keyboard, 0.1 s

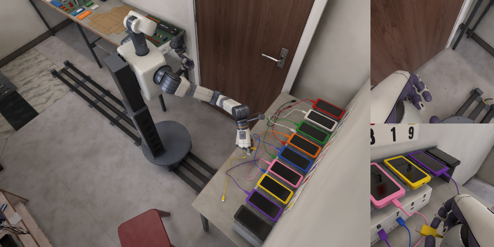R 236 1154 560, 39 92 -11, -28 0 -96, 5, tips 19 32 107, 18 59 108, 7 45 65, -10 42 58, -21 41 52. L -114 1263 1285, -14 74 -66, -81 -46 -35, 14, tips 17 -26 106, 17 -67 108, 7 -43 74, -10 -40 66, -21 -39 60. Base. Camera 2104, -9 84 54, 99 10 0

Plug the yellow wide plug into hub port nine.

R> a12 f7 s15 e4 j1 x4
